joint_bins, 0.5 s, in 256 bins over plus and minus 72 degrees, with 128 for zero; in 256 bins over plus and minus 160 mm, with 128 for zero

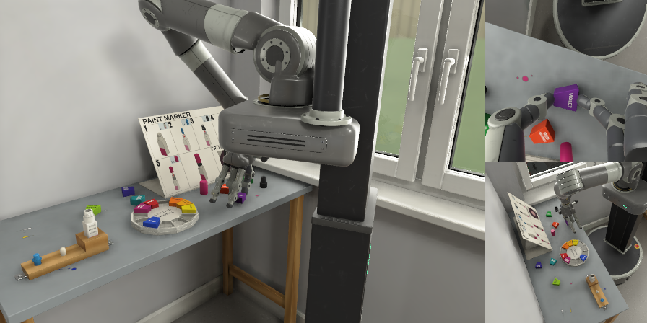R joints 8 69 -42 129 -65 -49 -21, 280 -272 35, 1 4 -100, 17 99 4, 36, tips 0 -32 176, 30 110 169, 0 28 178, -30 116 165. Torso joints 859. Camera -166 835 541, 35 -88 -31, -93 -37 1

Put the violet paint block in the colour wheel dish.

111 110 127 139 122 137 154 37 128 128 128 128 126 130 128 127 128 128 120 133 128
